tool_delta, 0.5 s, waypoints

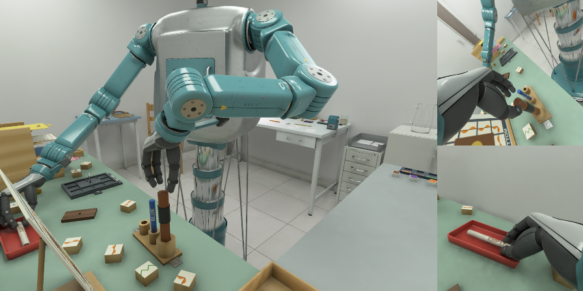R -536 394 578, 23 85 -48, -70 -20 -69, 8, tips 16 35 125, 21 57 125, 4 59 126. L -118 230 488, 0 100 0, 75 0 -66, 33, tips 16 -23 124, 24 -71 125, 7 -71 126. Base. Camera 417, 0 28 96, 100 -1 0

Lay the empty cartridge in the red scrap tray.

R500500500500500500492t501503499i499497499m500499500 L505509493499497500499t501501500i500500500m500499500 B500500500
